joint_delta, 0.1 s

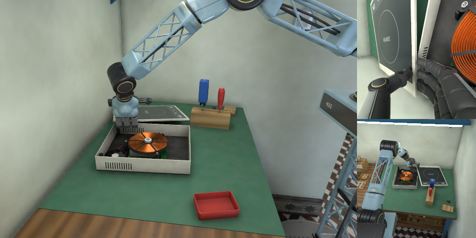R joints 7 62 3 71 -48 51 -70, 905 -218 81, 7 -54 -84, -12 83 -54, 7, tips 0 -21 174, 30 8 178, 0 9 177, -30 8 177. Torso joints 561. Base. Camera 685 741 557, 0 -90 -43, -100 -2 4

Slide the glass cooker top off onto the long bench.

R506498506499505499491493t500501500i500500499m500499499r500499500 B500500500
